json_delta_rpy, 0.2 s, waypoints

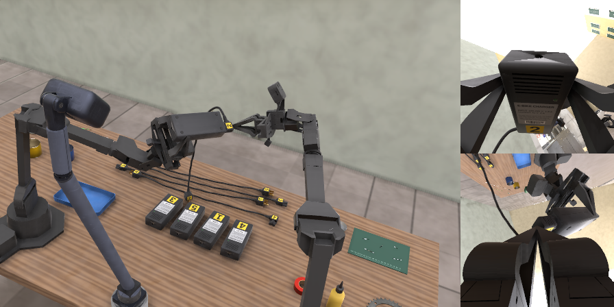R 366 -82 463, -24 93 -27, -96 -19 21, 0. L 239 10 480, 2 -60 80, -46 -71 -53, 65. Camera -580 -531 1072, 75 36 -56, 50 -86 10

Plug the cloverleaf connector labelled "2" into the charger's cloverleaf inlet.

{"right": {"position": {"x": 0.3, "y": 1.1, "z": -0.9}, "rotation": {"roll": -0.1, "pitch": -0.1, "yaw": -0.2}}, "left": {"position": {"x": 0.2, "y": -0.5, "z": -0.7}, "rotation": {"roll": 0.1, "pitch": -0.1, "yaw": 0.0}, "grip": 0.89}}
